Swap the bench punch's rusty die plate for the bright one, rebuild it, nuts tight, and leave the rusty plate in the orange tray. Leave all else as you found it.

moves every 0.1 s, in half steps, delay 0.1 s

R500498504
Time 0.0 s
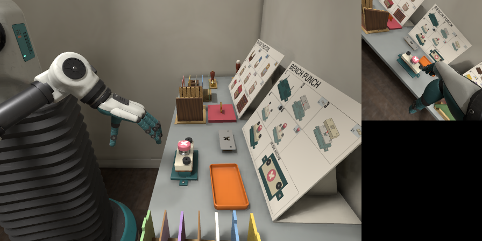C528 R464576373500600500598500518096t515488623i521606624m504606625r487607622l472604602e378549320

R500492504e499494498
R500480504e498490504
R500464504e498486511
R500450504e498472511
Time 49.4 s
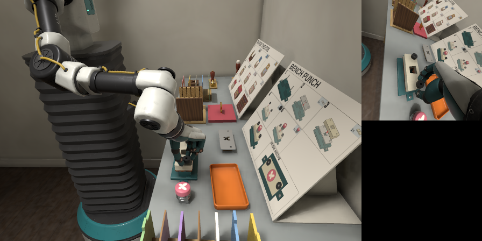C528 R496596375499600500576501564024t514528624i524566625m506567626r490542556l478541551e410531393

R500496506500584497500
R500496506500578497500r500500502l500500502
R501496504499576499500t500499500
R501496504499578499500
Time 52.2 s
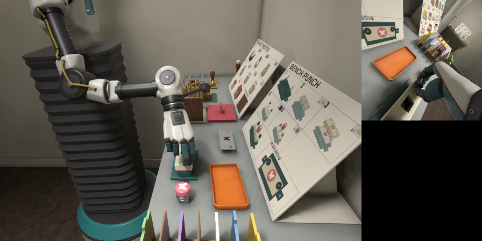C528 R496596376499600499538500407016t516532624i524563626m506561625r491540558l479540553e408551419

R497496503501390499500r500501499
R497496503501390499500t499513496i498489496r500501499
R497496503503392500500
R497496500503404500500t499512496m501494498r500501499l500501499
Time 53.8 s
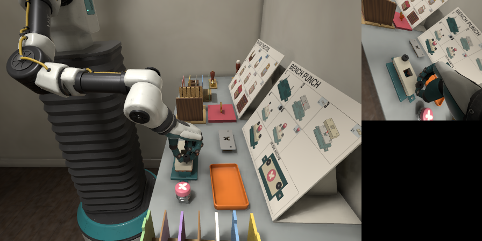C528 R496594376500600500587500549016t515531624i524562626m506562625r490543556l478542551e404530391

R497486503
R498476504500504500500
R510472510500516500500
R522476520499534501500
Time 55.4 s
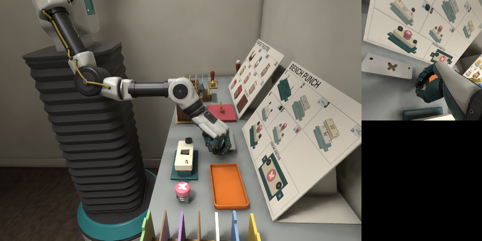C528 R521606396500600500588500453016t515531624i524561626m506561625r490543556l478542551e422551430

R498512504500502500500t500504499i499497499m500499499
R499504501t500499500i500501500m500501500
Rt500497500i500503500m500503500
Rt500495500i500505500m500505500
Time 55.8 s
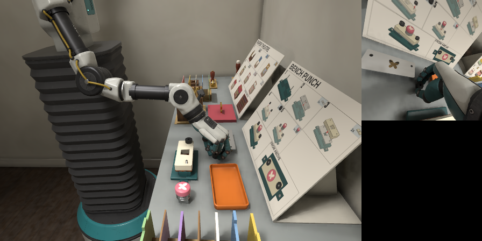C528 R521609396500600500588500453019t514529624i524563626m506563625r490543556l478542551e423551431

Rt500493500i499508499m500507500r500498504l500499501
Rt501496500r500499504l501498505
Ri500503500r500497504l500498504
R500486503r500499505l501498506
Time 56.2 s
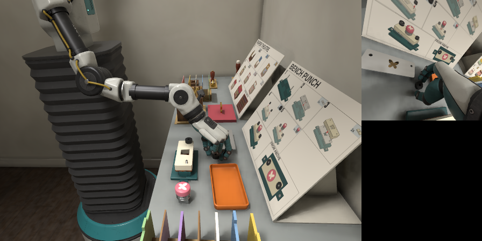C528 R521609396500600500588500453032t515524624i523570625m506569625r490541560l478540554e423551431

R498464504r500499505
R497436503l501500504
R496408501r500500502l500500502
R489404503500510500500t500499501i500501500m500502501r500500502
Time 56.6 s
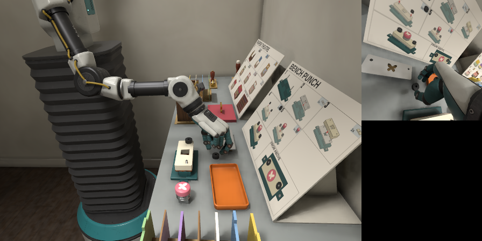C528 R520599396500600500588500453031t515524624i524570626m506570625r490540565l479539559e421551429

R481426507500534500500r500500501
R473456509500558500500t500499500m500501500
R470478512500574500500i500501500
R467488512500580500500
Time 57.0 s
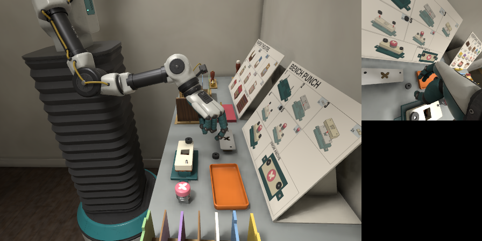C528 R516588397500600500568500427034t515523624i524571626m506571625r490540566l478539559e421553433

R464494512500584500500
R462498512499584501500
R462500512499584501500
R460498513499584501500
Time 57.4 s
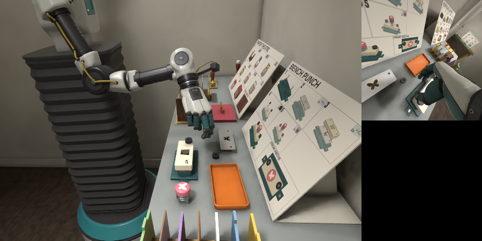C528 R510588399501600500525500403034t515523624i524571626m506571625r490540566l478539559e424553439

R457498513500584500500
R459500515501584501500
R464504512501580501500
R473512509500566503500
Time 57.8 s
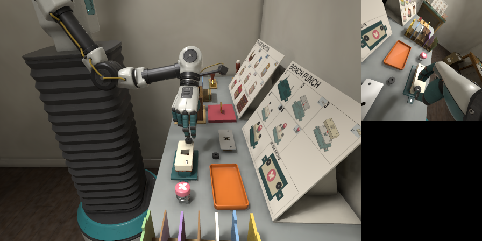C528 R501589401501600500462501407034t515523624i524571626m506571625r490540566l478539559e432550444

R483524505499542501500
R493532504500518500500
R497534503500506500500
R497526503t500510500i500489500m500490500
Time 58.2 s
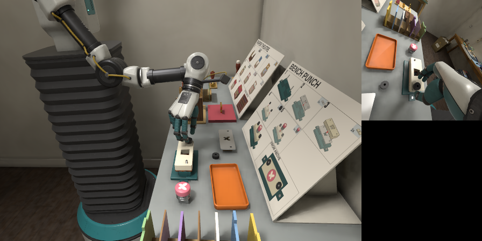C528 R499595402500600500445500416034t515523624i524571626m506571625r490540566l478539559e435548444

Rt500503500i500497500m500498500
Rt500502500i500496500m500497500
Rt500503500i500495500m500495500
Rm500495500
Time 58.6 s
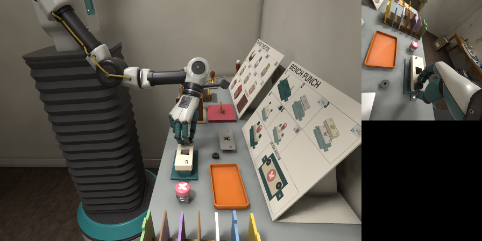C528 R499597402500600500445500417024t515527624i524565626m506566625r490540566l478539559e435548445

Rm500495500
Ri499498499
Rt500505499i499494498m500497499
Rt501511497i498492498m500495498r500500497l501501498
Rt501516495i498490497m499493497
Ri498490497r500500497l501501497
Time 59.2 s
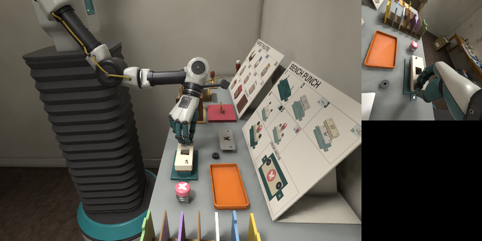C528 R499597402500600500445500417016t515531624i524562626m506561625r490540564l479540558e435548445

Rt501513496r500500497l501500498
Rt501510497i499491497m500495498l500500498
Rr500500497l500500498
Rr500500497l500500498
R500496503500494500500i498492498l500501498
R500496503500458500500r500501497l500501498
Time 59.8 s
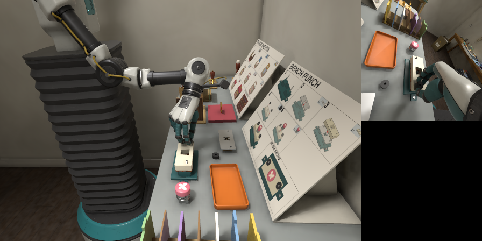C528 R499597402500600500445500416016t515530624i525561626m506560625r490540560l479540554e435549445

R497498503500416500500
R497496503501388499500t502512497i498491497m500494498l500501498
R497496503500382500500t501513497i498490497r500501499
R497498503500378500500t501515495m500493497
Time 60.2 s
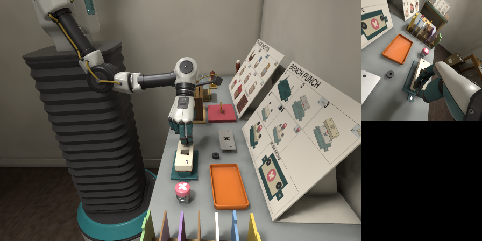C528 R499597402500600501498501400015t516531624i524561626m506560625r490541557l478541552e418556443

R497498503500378500500i498489496r500501499
R497498503501380499500t500514495r499501499
R497498503501380499500t500514496
R497496503501384499500
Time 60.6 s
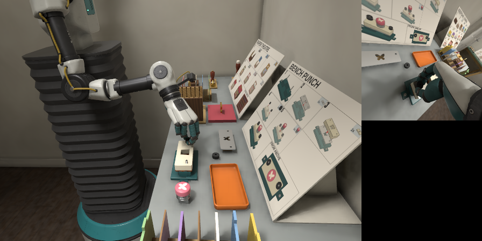C528 R499597402499600500572501431015t516532624i524561626m506560625r490542556l478542551e400556429

R497496503501388499500
R497496503501394499500
R497498503501400499500
R497498503501404499500
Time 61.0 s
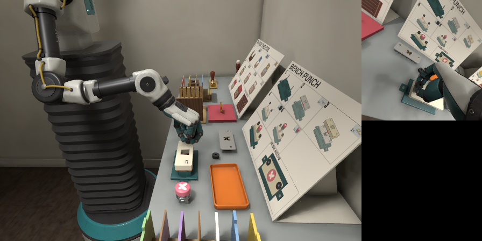C528 R499597402500600500600500499015t515532624i524561626m506561625r489542556l478542551e396548410

R496496501501404501500
R497496500501404501500
R497498500501402501500
R497498500503398500500
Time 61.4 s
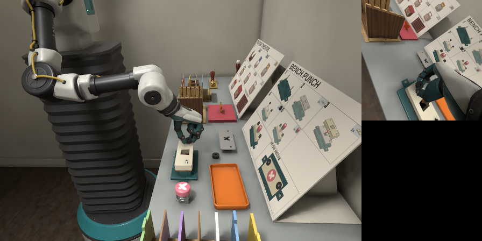C528 R499597402500600499580501560015t515532624i524561626m506561625r489542556l478542551e405541402

R499496501503410500500t500508498i499494499m500496499
R499496501501438501500t500501500i500499500m500499500
Rt500498500i500502500m500502500
R496496501500506500500t500496500i500504500m500504500
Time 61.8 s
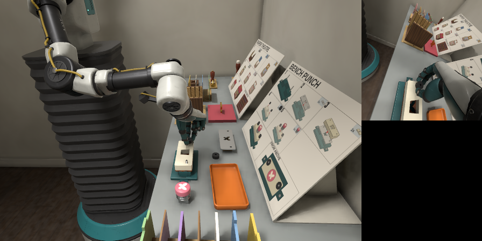C528 R499597402500600500539500592016t515530624i525562626m506561625r489542556l478542551e419539405

R496498501500538500500t500496500i500505500m500505500
R496498501500570500500i500504500m500504500
R497496503500592500500t500499500
R498494504500598500500i499502499m500502500r500500503l500499501
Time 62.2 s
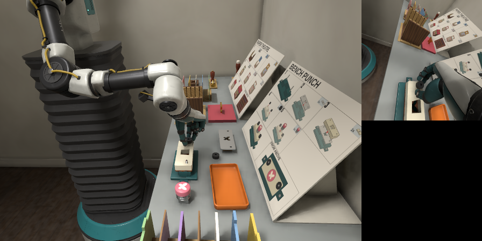C528 R499597401499600500565500576025t515526624i525567626m506566625r489542556l478542551e407541402

R500494506499598499500r500499504l501497503
R501496504499596499500l501497503
R501498504499598499500l501499505
R501498504499600499500m501500500r500500502
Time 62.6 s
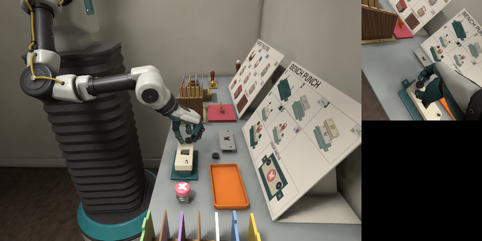C528 R498596402499600500598501520027t515526624i524568625m506568625r490541560l479539554e396547408

R501498504499606499500i500499500
R501496504499612499500r500500502l500500503
R503496503499616501500r500500502l500500502
R503498503499618501500r500500502
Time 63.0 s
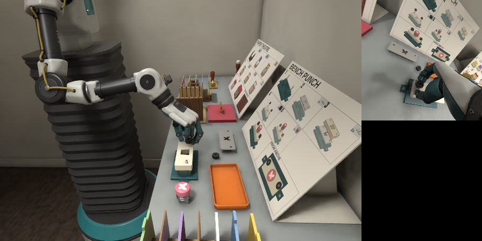C528 R498597402500600501586500449027t515526624i524568625m507568625r490541562l478539558e399556428

R503498503499618501500r500500502
R503498503499620501500r500500502l501500501
R503496503497620503500
R503496503497620503500t500505500i500496500m500495500r500499502
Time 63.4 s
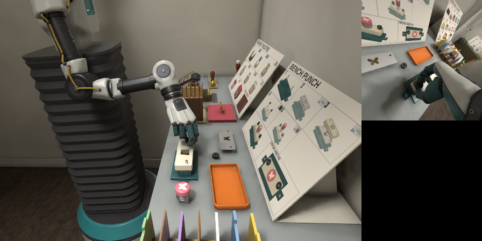C528 R499597402501600502523501403026t515526624i524567625m507568625r490541565l479539559e416556442

R503494503499618501500
R503494503499610501500i500496500m500495500
R500494503500570503500m500498500
R498494504500530503500t501505498m500497498r500500499l500500499
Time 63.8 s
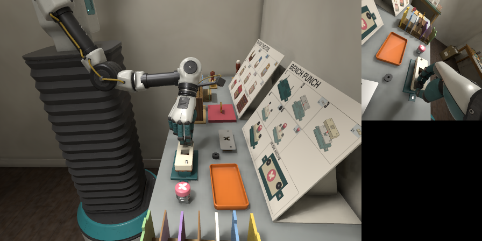C528 R499597402501600500450501413019t514530624i524564625m507564626r490540566l479539560e434549445

R497494503t502511496i499495498m499494497r500500497l500500497
Rt502512496i499494498m499494497l501500497
Rt502509498i499495499m499496499r500500497
R499494501500470500500i499495499m500496499r500500497l501501497
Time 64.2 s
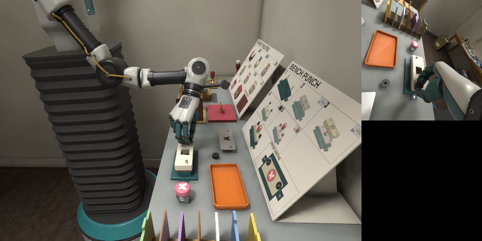C528 R499597402500600500445500416016t515532623i524563625m506562625r490540563l479539557e435548445

R499494501500428500500
R497496503499394499500r500500497
R497496503500384497500t500509497r500501497l500500498
R497496503501382499500
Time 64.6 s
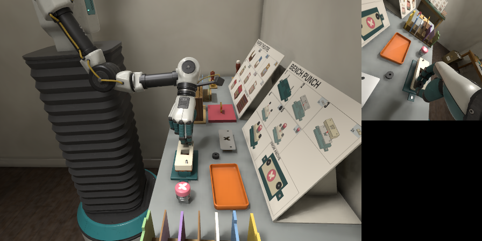C528 R499597402500600500493500400016t516532624i524564625m506562625r490540560l479540555e419556444

R499496501500380500500t499510497i499493498r500501497l500500498
R499496501499380499500t499512497i499492498m500495498l500501498
R499496501500380497500t500513496i499491497m500494498r500501498
R499496501501384499500
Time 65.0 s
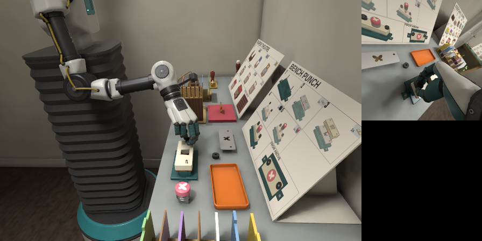C528 R499597402499600500560500420016t515532624i524564625m506562625r490541558l479540552e405558436

R499496501501388499500r500501499l500501499
R499496501501392499500t500513496r500501499
R499496501503398500500
R499496501501402501500
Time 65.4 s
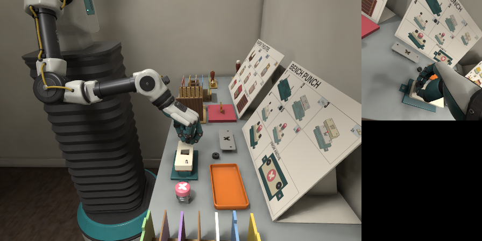C528 R499597402500600499599500485015t515532624i524563625m506562625r490542556l478542551e395551416

R499496501501404501500
R499496501503406500500
R499496501503402500500
R499496501501400501500
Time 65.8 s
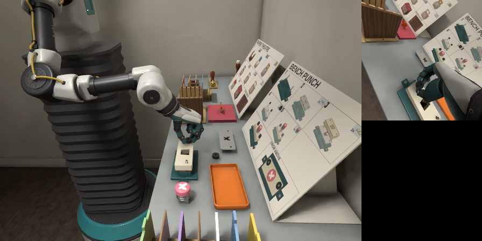C528 R499597402500600500583500556015t514532624i524563625m506562625r490542556l478542551e404541402

R499496501501404501500t501509497i499495498m500496498
R500494503501428501500t500503500i500498500m500499500
R498494504501462499500t500499500i500501500m500501500
R497494503500498500500t500497500i500504500m500504500
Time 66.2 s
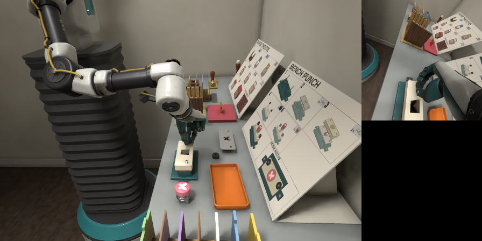C528 R499597402500600500540500591017t514531624i524563625m506562625r490542556l478542551e419539405

R496496501500528500500t500497499m500505500
R497498500499562501500
R499498501499586501500t500499500
R497496503499596499500t500499500m500501500r500498503l500499501
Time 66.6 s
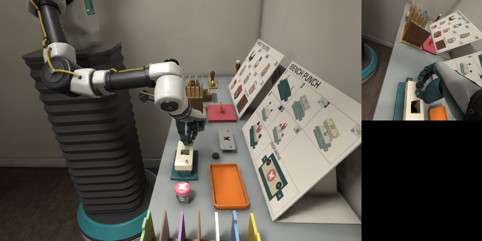C528 R499597401499600500562500578024t514528624i524567625m506567625r490542556l478542551e408540403

R498496504500596497500r500498506l501498505
R498496504500596497500t501499500r500499505l500498504
R501496504499598499500r500500503l501498504
R501496504499598499500r500500502l500499504
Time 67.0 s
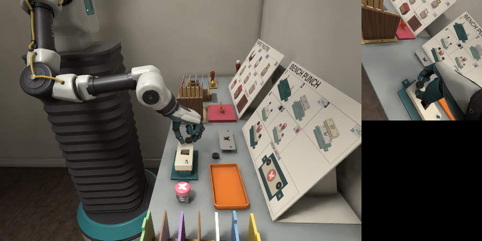C528 R498596402500600501597500524026t515527624i524567625m506567625r490541561l478540555e396546407

R501498504499604499500r500500502
R501498504499610501500r500500502
R503498503499616501500r500500502l501500502
R503498503497616500500i499500500r500500502
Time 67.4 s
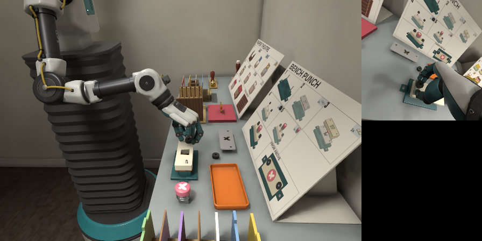C528 R498596402500600502589501454026t515527624i524567625m506567625r490541563l478539558e399556426

R503498503497618500500r500500502
R503496503497620503500
R503496503497620503500
R503496503499620501500t500502500i500498500m500497500
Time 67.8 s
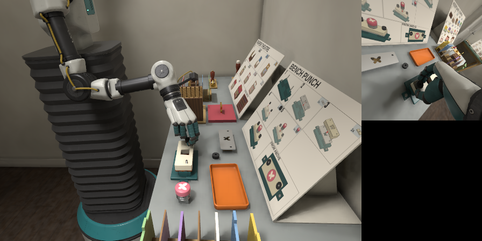C528 R499597402500600501529501404026t515527624i523567625m506567625r490541565l479539560e415557442

R501496504499618501500t500503500i500497500m500495500
R501494501499616501500i500496500
R500494503497584503500t500503500i500496500m500495500
R499494501500542503500t500503501i500501500m501500500
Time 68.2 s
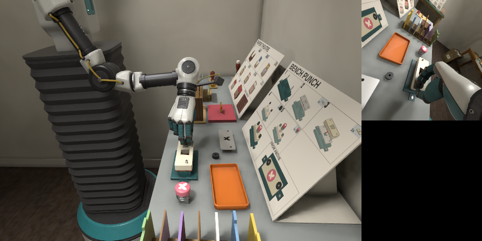C528 R499597402501600500453501412020t515529624i523565625m506563625r490541566l479539560e434549445

Rt500500501
Rt500503499i500498499m500497498l500500499
Rt501509497i499494499m499493498r500500497l500500498
R499496501500482500500t501512496i499493498m499492497l501500497
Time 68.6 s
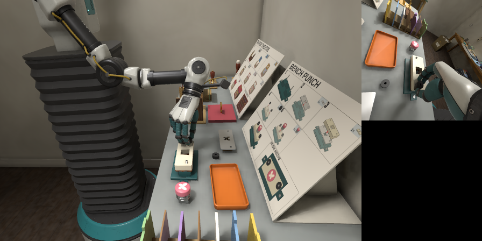C528 R499597402500600501445501417019t515530624i524564625m507563625r490541566l479539559e435548444

R500496503500440500500i499494499m500494498
R497496503499402499500t501512497i500494499m500493498r500500497l501500497
R497496503499382499500t501513497i500493499
R497496503499382499500t501513496i499492498m500493497r500500497l500500497
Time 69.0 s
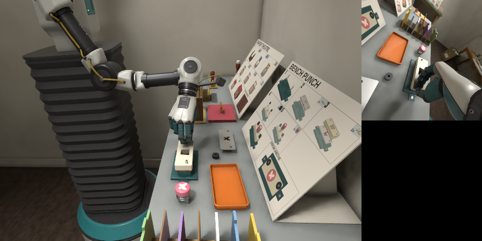C528 R499597402500600500487500401016t516531624i524563625m506561625r491540562l480539556e421555444

R499496501500380500500r499500497
R499498501500382500500l500500498
R499496501501380499500t500513496r500501497l500501498
R498496504501382499500
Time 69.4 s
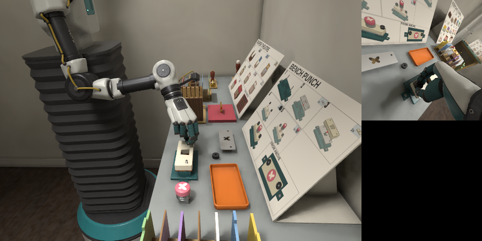C528 R499597402499600500563500422016t516531624i523563625m507561625r490540559l479539553e402557432

R498496504501386499500
R498496504501392499500
R497496503503396500500r499501499l500501499
R499496501501402501500
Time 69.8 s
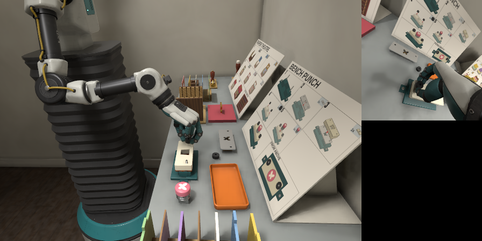C528 R499596402500600499599500489016t515532624i523563625m507562625r491541557l479540552e395549412

R499496501501404501500
R499496501503406500500
R499496501503404500500r500501499l500501500
R499496501501402501500
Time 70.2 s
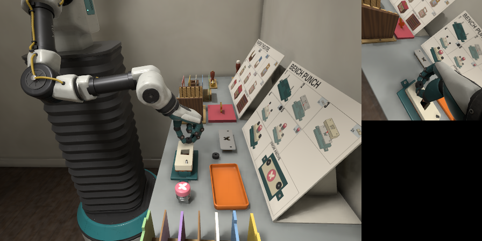C528 R499596401500600500586500552016t514532624i523563625m507562625r490542556l478541551e403541402

R499496501500400500500t501511497i499493498m499494498r500501500
R497496503500420500500t501504499i500497499m500497499
R497496503500452500500t500499500i500501500m500501500r500499500l500499500
R497496503501488501500t500498500i500503500m501503500r500499500
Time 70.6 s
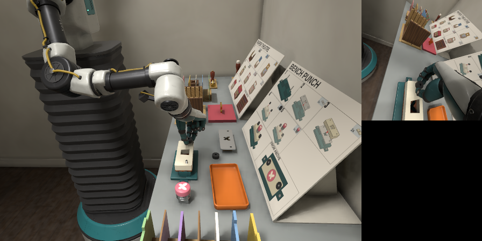C528 R499596402500600500542500591017t515530624i524563625m506561625r490543556l478542551e418539405

R496496501501516501500t500497500i500505500m500505500
R496496501500552500500i500503500
R496498501497580500500i500502500m500502500
R497498503499596499500m500502500r500499502l501500501
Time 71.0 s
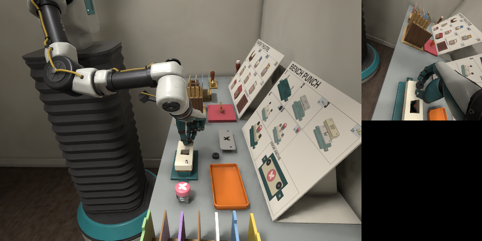C528 R499596402500600500558500582024t515527624i524567625m506566625r490542556l478541551e409540402

R498496504499598499500t500499500m500501500r500498503l501500503
R501496504501596499500r500498503
R501496504500598500500r500500502l500500503
R501496504499598499500r500500502
